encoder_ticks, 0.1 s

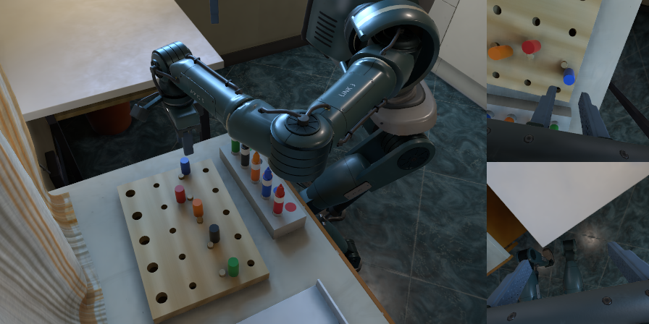R joints 108 51 -90 119 -73 97 -111, 372 -187 222, 0 0 -100, 0 -100 0, 110. L joints 92 51 -92 105 91 -89 75, 451 225 115, -1 0 -100, 36 -93 0, 33. Torso joints 247. Base. Camera 375 849 727, -6 -67 -74, -100 7 1
3281,2630,1027,3406,1221,3151,788,110,3092,2626,1002,3243,3089,1032,2904,33,247,0,0,2048

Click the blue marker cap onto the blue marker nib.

3281,2630,1027,3406,1221,3151,788,110,3064,2622,991,3227,3060,1060,2893,33,247,0,0,2048
